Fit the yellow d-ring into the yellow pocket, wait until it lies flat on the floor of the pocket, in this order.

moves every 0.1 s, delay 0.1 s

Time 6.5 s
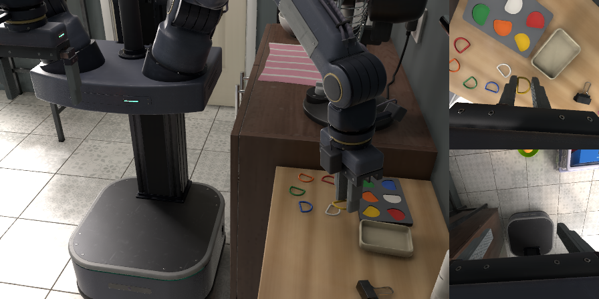C533 R421588424500600500402500517110e380504486 L555626399510599502540498408024e514526455

L526501516500477502500
L521503513500481502500
L514503509500488501500
L508502506500493500500
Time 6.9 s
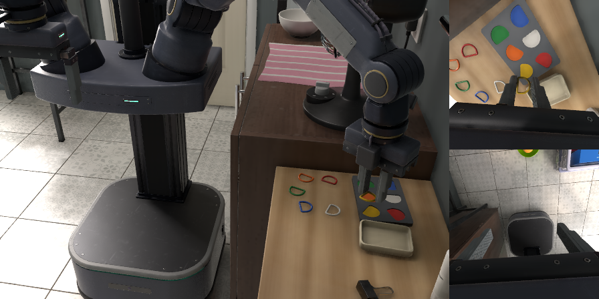C533 R421588424500600500402500517110e380504486 L566627406505600505570500429024e519529456

L503500503
L500499501500499500500
L499499501
hold
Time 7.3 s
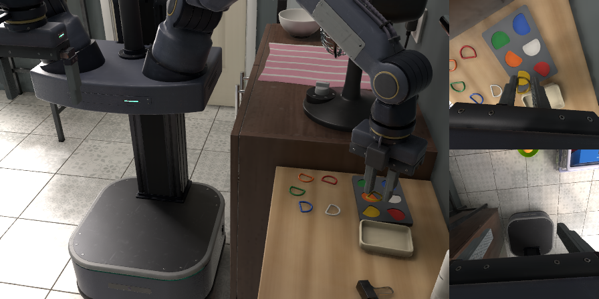C533 R421588424500600500402500517110e380504486 L568628407505600505575500433024e520530456

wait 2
L499501500
L499505500e504504500
L499510500499500500500
L499513500
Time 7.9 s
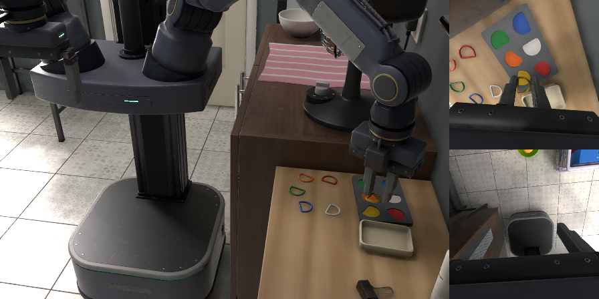C533 R421588424500600500402500517110e380504486 L568629407505600505575500433024e521531456

L499512499
L499510500
L500505501
L500503502
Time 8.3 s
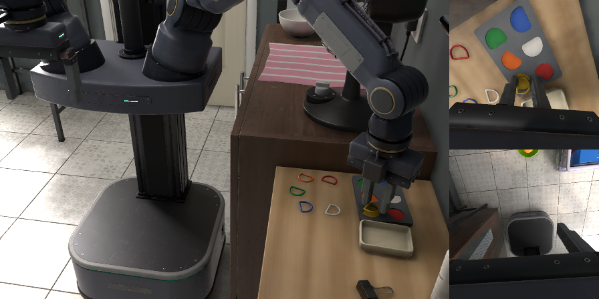C533 R421588424500600500402500517110e380504486 L568634406505600505575500433024e522534455

L500501502
L501500503
hold
hold
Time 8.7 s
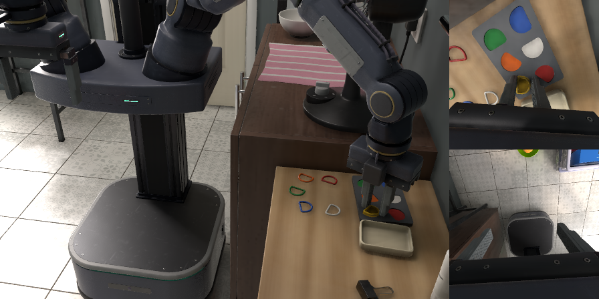C533 R421588424500600500402500517110e380504486 L569636407505600504575499433024e522534455

L499499501
hold
L499499501500500500510
L499499501500500500505
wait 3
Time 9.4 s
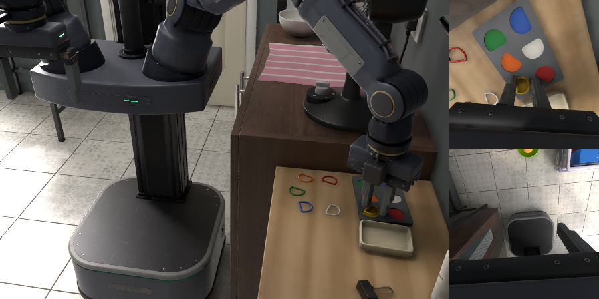C533 R421588424500600500402500517110e380504486 L569636407505600504575500433027e523534455

hold
hold
L499497500
L498495499500500500484
L498496499
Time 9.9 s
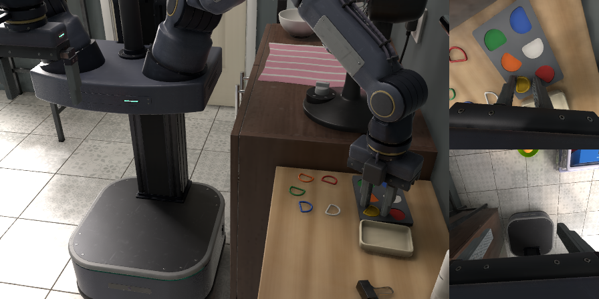C533 R421588424500600500402500517110e380504486 L568635407504600505575500433022e522534455

hold
hold
hold
L499501501
L499503501
